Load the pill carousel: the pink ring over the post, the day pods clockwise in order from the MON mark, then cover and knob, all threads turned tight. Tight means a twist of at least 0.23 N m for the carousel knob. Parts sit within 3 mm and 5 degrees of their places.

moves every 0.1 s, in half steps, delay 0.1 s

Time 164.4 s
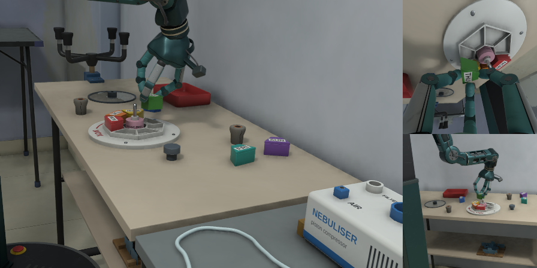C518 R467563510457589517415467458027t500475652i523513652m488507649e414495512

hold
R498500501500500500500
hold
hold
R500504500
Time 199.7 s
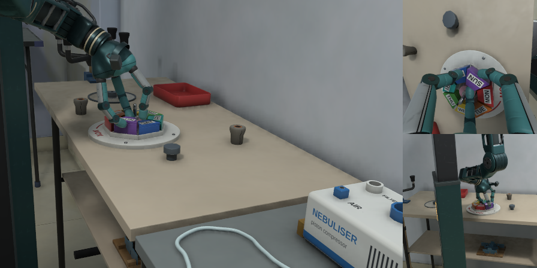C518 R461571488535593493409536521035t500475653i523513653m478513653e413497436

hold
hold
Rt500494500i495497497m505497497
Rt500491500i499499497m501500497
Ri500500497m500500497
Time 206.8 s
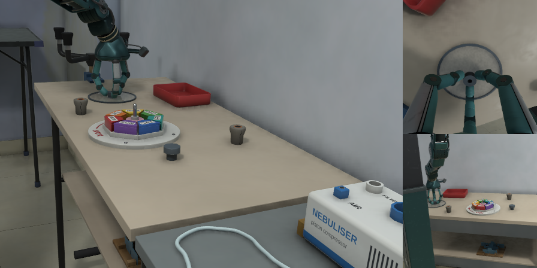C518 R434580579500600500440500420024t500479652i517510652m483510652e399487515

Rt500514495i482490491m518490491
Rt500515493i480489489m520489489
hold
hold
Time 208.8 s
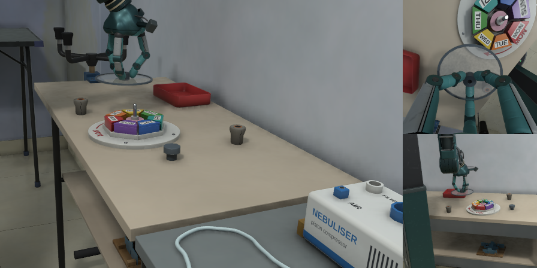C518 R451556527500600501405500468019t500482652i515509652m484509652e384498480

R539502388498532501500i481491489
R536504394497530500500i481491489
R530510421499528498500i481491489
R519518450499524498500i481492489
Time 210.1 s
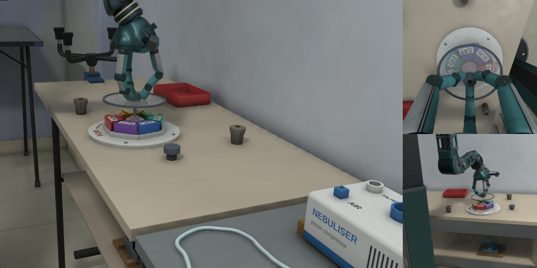C518 R461560499500600500400500501019t500482652i515509652m484509652e381498477

R500500500i480492489m520490489
R500502500i480493489m520490489
R500508500502500499500i480493489m520490489
R500510500i480493489m520490489
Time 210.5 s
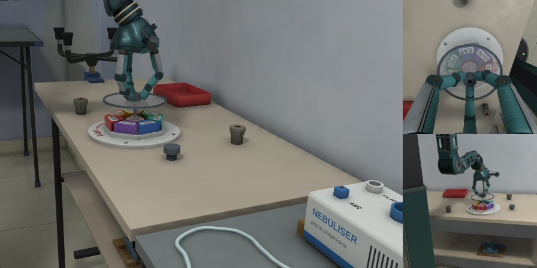C518 R461561499500600500400500501019t500482652i515509652m484509652e381498477

R499514498i480493489m520490489
R499516498i480493489m520490489
R500518500i480493489m520490489
R500522500i480493489m520490489
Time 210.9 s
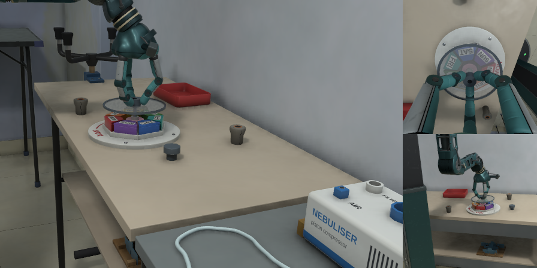C518 R461565499501600500400501501019t500482652i515509652m484509652e381498477

R500522500i480493489m520490489
R500520500i480493489m520490489
R500514500500500497500i480494489m520490489
R500510500i480494489m520491489
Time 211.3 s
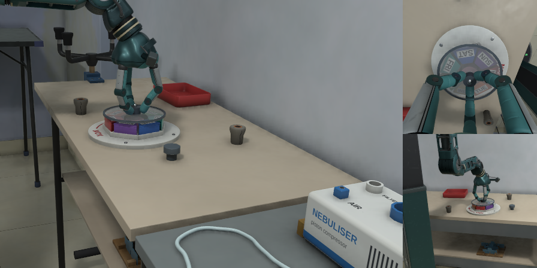C518 R461569499501600500400501501019t500482652i515509652m484509652e382498477

R500506500500500500500i480494489m520491489
Ri480494489m520491489
Ri480494490m520491489
Ri480494490m520491489
Rt500511495i485495493m515493493
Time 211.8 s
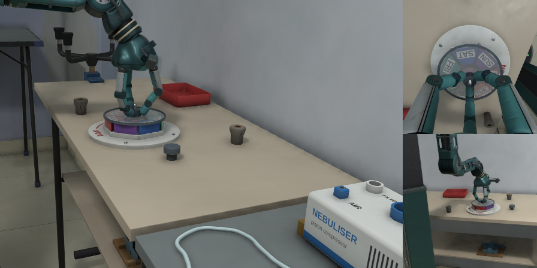C518 R461570499501600500400501501019t500482652i515509652m484509652e382498477

Rt500504499i495498498m505497498
R500502500t500499500i501500500m499500500
Rt500499500
Rt500498500i501501500m499501500
Rt500498500i502501500m498501500
Rt500494500i506504500m495503500
Rt500492500i509505500m492505500
R499500498i510506500m491505500
R499490498t500494500i509505500m492505500
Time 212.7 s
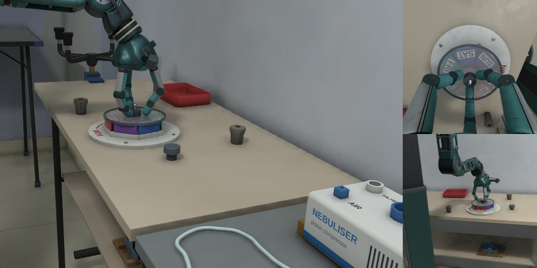C518 R461570499501600500400501501035t500474652i521512652m478513652e382498477

R502476499t500498500i506503501
R508456490502506503500t500501500i500500501m501500501
R516446474503512508500t500496500i502501500m499501500
R537458448502518510500
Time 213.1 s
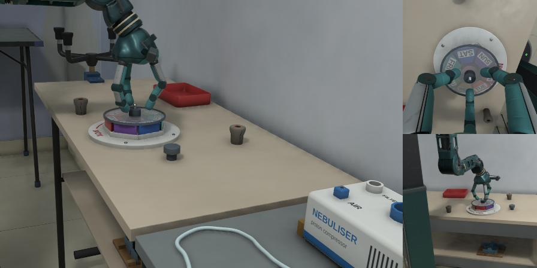C518 R462565498500600501400500503046t500471652i528516652m472516652e382498477

R553478422505522514500i501501500m499501500
R565492404504524517500
R568498399503526518500
R566504403503526518500
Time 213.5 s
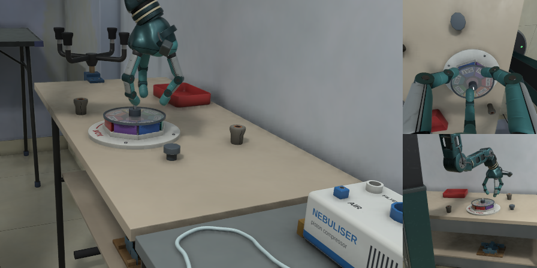C518 R473558480489599506403489520050t500467652i529517652m471517652e399496477

R557512411501524516500
R540528438500522514500
R522540465499518513500
R510534486497512507500
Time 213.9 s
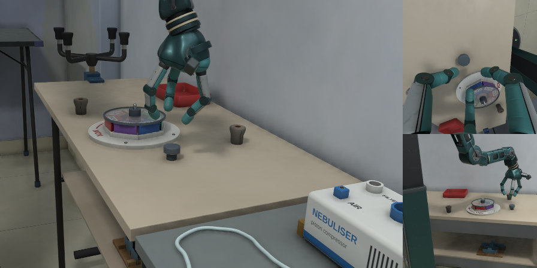C518 R483562465479597510409477535050t500466652i529517653m471517652e414491472

R503522498
R498512501500502500500
R498504501500500500500
hold
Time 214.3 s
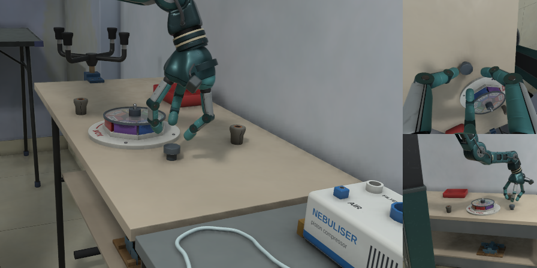C518 R484567463476597511412474540050t500466652i529517653m471517652e419489471

hold
R498510501
R498522501
R498536501
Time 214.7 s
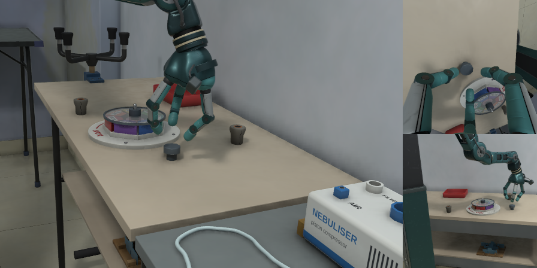C518 R484568463477597511412474540050t500466652i529517653m471517652e419489472

R500542500t500503500i497499500m502499500
R500536500t500508500i493496500m507496500
R500524500t500512500i490494500m510494500
Rt500502499i497498499m503498499
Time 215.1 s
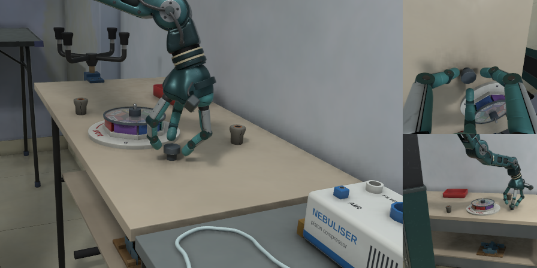C518 R484576463476597511412474540045t500469652i527515653m473516652e423487471

R500502500t500506498i491495497m508495497
Rt500504500i497498500m501500500
Rt500505499i495497498m505497498
Rt500508497i489494495m511494495
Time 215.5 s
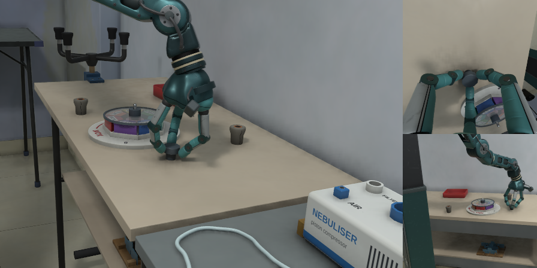C518 R484577463477597511412474540031t500476652i520512652m479512651e424486471

Rt500512494i483491491m517490491
Rm516491493
hold
Rt500511496i485492493
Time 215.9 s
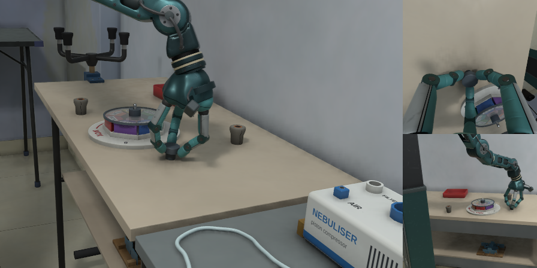C518 R484577463477597511412474540028t500478651i519511651m480511651e424486471

hold
R500498500
R500492500
R500480500
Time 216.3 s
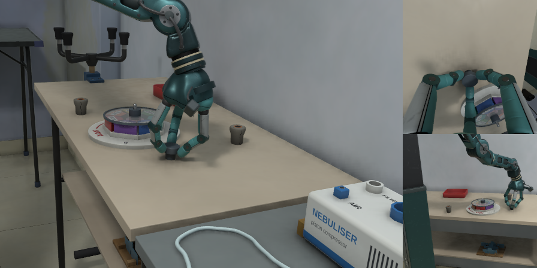C518 R484577463477597511412474540028t500478652i519511651m481511651e423487471

R500458500
R501436502500498500500
R500424507500494500500
R503422518500492500500
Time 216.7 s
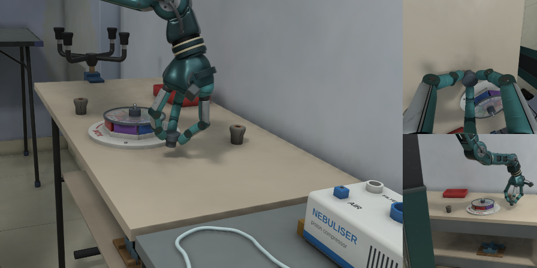C518 R484568463477597510412475540028t500478652i519511651m481511651e419489472

R506438544501490502500
R508462570501488502500
R511484590500488500500
R511496592500490500500
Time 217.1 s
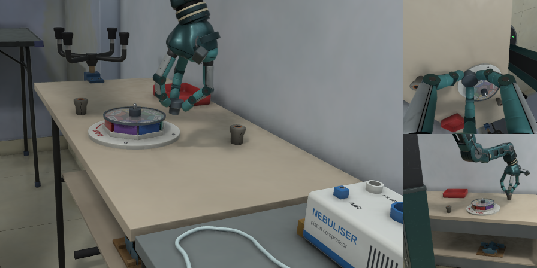C518 R485555472476597509409475533028t500478652i519511651m481511651e417490475

R509500572501494502500
R506500544501496502500
R504498519
hold
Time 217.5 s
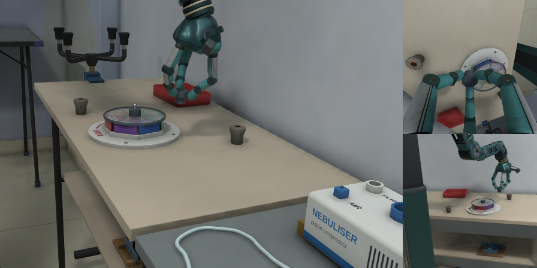C518 R487555488475597507407474528028t500478652i519511651m481511651e420489481

hold
Rt500511495i485493493m515492493
B499500500
Ri485493493m515492493 B490500500
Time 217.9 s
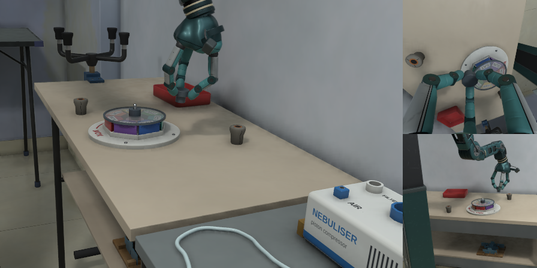C518 R487555488475597508407474528028t500478652i519511651m481511651e420489481

Ri485493493m515492493 B475500500
R495498503i485493493m515492493 B461501493
Ri485493493m516492493 B452501487
Ri485493493m516492493 B450502489
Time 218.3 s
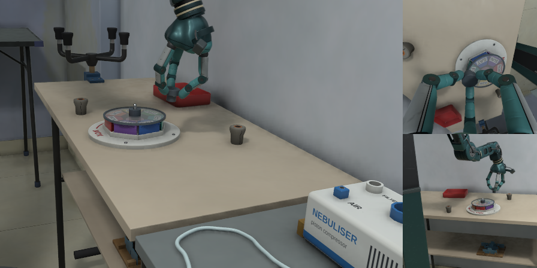C518 R480556494474596507407473526028t500478652i519511651m480511651e411489486

Ri485493493m516492493 B456502490
Ri485493493m516493492 B469502492
Ri485493493m516493492 B486502494
Ri485493493m516493492
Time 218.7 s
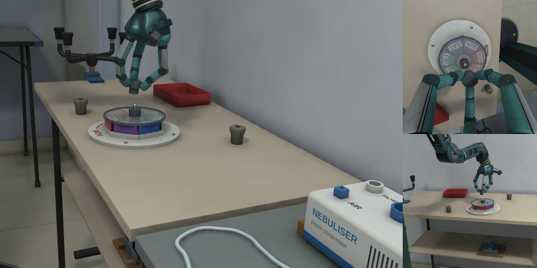C518 R460554500476597507407475527028t500478652i519511651m481511652e394489492

Ri485493493m516493493
Ri485493493m516493493
Ri485493493m516493493
Ri485494494m516493493
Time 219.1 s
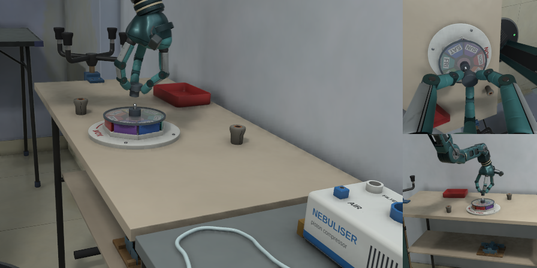C518 R462555498475597508408474528028t500478652i519511651m481511652e393489491

Ri485494494m516493493
Ri485494493m516493492
Ri485494493m516493493
Ri485494493m516493493
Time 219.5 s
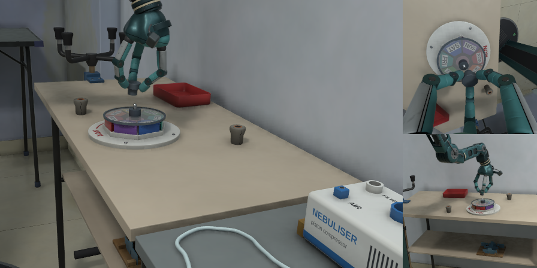C518 R461555499476597508407474528028t500478652i519511652m481511652e393489492

Ri485494493m516493493 B500500500
R500500503499496498500i485494493m516493492
R502504503498490497500i485494493m516493492
R504510502497486495500i485494493m516493492
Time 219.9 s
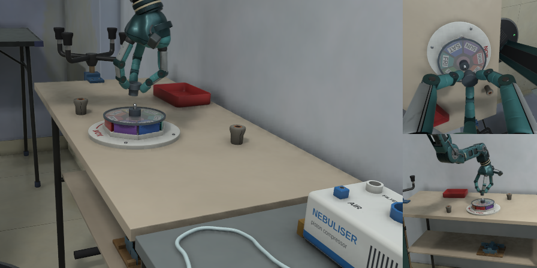C518 R461555499476597507407475527028t500478652i519511652m481511652e393489492

R503516500497486495500i485494493m516493493
R500514500498490497500i485494493m516493493
R498510501i485494493m516493493
Ri485494493m516493493
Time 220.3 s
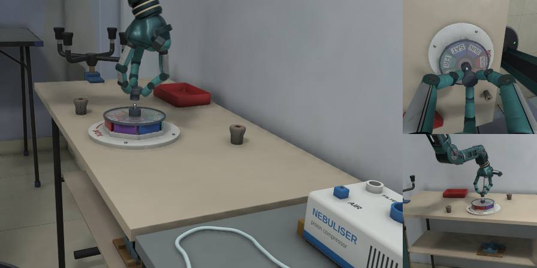C518 R461558499478598503404478518028t500478652i519511652m481511652e392489492

Ri485494493m516493493
Ri485494493m516493492
Ri485494493m516493492
Ri484494493m516493492
R500500500i484494493m516494493
R500502500499500498500i484494493m516494493
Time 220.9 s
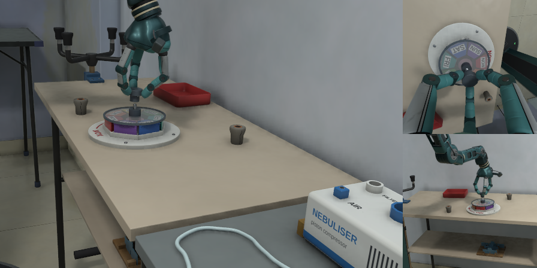C518 R461558499478598503404478518028t500478652i519511652m481511651e392489492

R500508500i484494493m516494493
R500512500500500497500i484494493m516494493
R500512500500500497500i484494493m516494493
R500512500i484494493m516494493
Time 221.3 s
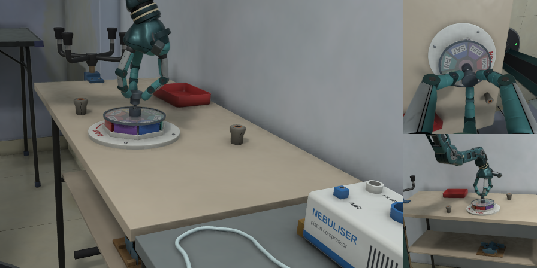C518 R461560499480598502404480518028t500478652i519511652m481511651e392489492

R500510500i484495493m516494493
R500508500i484495493m516494493
Ri484495493m516494493
Ri484494493m516494493
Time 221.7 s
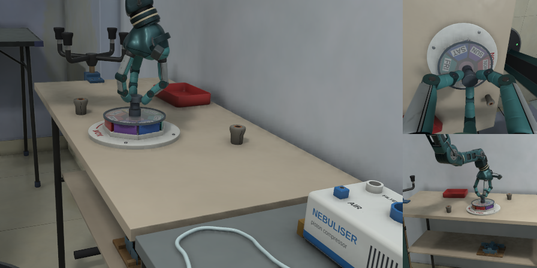C518 R461562499480598502404480518028t500478651i519511652m481511652e392489492

Ri484495493m516494492
Ri484495493m516494493
R500500500500504500500t500512495i483494492m518493492
R500500500500524500500t500513494i482493491m519493491
R500500500500548500500i481493491m519493491
R499500498498576501500i481493491m519493491
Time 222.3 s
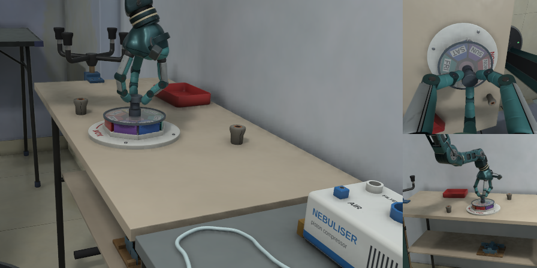C518 R461562499481598504405480525028t500478651i519511652m481511652e392489492

R499500498498598501500i481493491m519493491
R499500498500608500500i481493491m519493491
R499500498500610500500i481493491m519493491
R499500498501612502500i481493491m519493491
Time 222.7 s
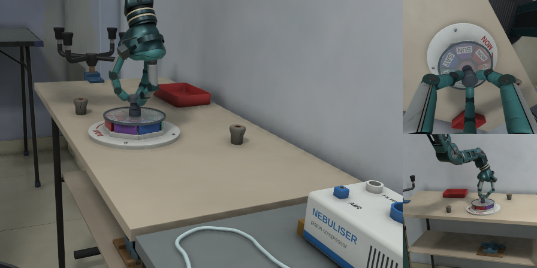C518 R461562499489598516450480584028t500478651i519511652m481511651e396487494

R500500500501612502500i481494491m519493491
R500500500500612500500i481494491m519493491
R500500500498610501500i481494491m519493491
R500500500501610502500i481494491m519493491
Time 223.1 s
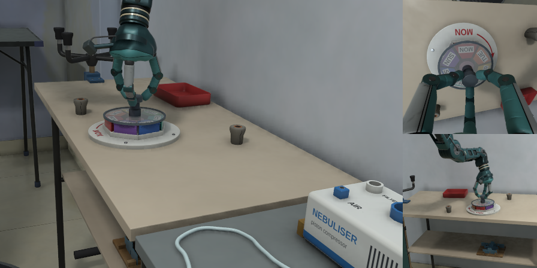C518 R461562499505598519528480594028t500478651i519511652m481511651e401484494

R500500500501612502500i481494491m519493491
R501500502501612502500i481494491m519493491
R501500502502610499500i481494491m519493491
R501500502502610499500i481494491m519493491
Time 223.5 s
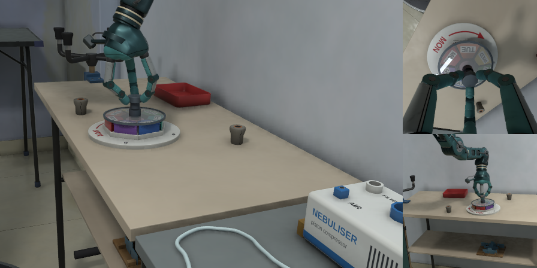C518 R461562499516598511583481552028t500478651i519511652m481511651e404482494

R501500502503612500500i481494491m519494491
R503502500503612500500i481494491m519494491
R503502500502610499500i481494491m519494491
R503500500502612499500i481494491m519494491
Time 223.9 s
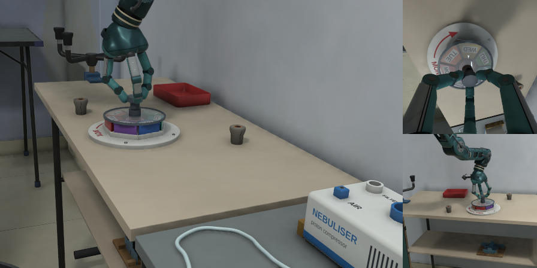C518 R461562499519598496595481474028t500478651i519511652m481511651e404482491

R503500500502612499500i481494491m519494491
R503502500500612497500i481494491m519494491
R504502499500612497500i481494491m519494491
R503500498500612497500i481494491m519494491
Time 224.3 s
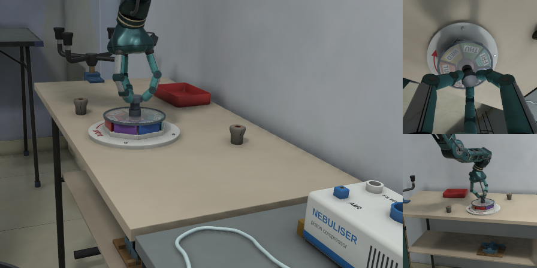C518 R461562499510598482545480413028t500478651i519511652m481511651e399485490

R503502498500612497500i481494491m519494491
R503502498500610497500i481494491m519494491
R503500498500610497500i481494491m519494491
R502502496500612497500i481494491m519494491
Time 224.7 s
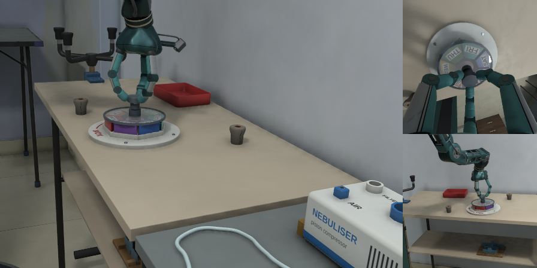C518 R461562499494598480467480408028t500478651i519511652m481511651e394488490

R502502496499610498500i481494491m519494491
R500500497499592498500i481494491m520494490
R502500499499570498500i481494491m520494490
R502500499499540498500i481494491m520494490
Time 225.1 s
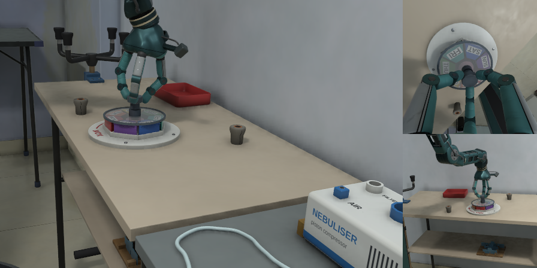C518 R461562499482598490412480458028t500478651i519511652m481511651e391490491

Ri481494491m520494491
Ri481494491m520494491
R500500500500500500500i481494491m520494491
Rt500510496i485495493m516495493
Rt500504499i494498498m506498498
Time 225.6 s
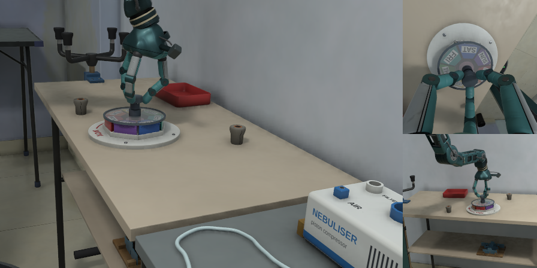C518 R461562499482598493405481474029t500477652i519511652m480511652e391490491

Rt500499500i501500500m499500500
R500498500t500499500
R500498500500498500500t500498500i501501500m499501500
R500498500498478501500t500498500i502501500m498501500
R498498501500450503500t500496500i503502500m497502500
R498500501499422506500
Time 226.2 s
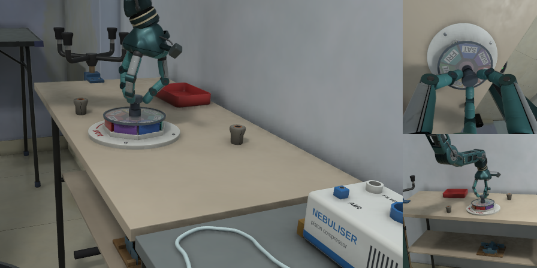C518 R461562499482598492407480468033t500475652i521512652m478512652e391490491

R498500501498400504500i503502500m497501500
R500500503498388504500t500498500m498501500
R498500501498386504500i502501500m498501500
R498500501497388502500
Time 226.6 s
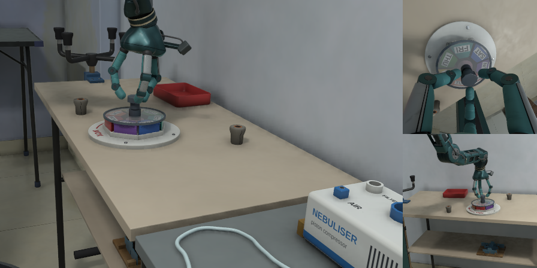C518 R461562499491597478459476412041t500471652i525514652m475514652e395488491

R497500500497388502500i501501500
R497500500498386501500t500499500
R499500498500386500500
R499500498500388500500
